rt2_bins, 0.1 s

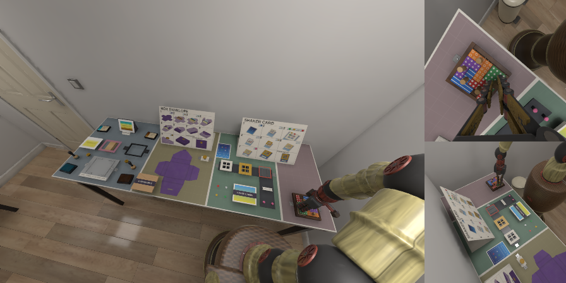R 347 -269 54, 0 0 -100, -66 75 0, 11. Base. Camera 50 201 922, 61 11 -78, 18 -98 0

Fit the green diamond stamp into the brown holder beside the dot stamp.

0 128 128 127 128 128 128 255 128 128 128
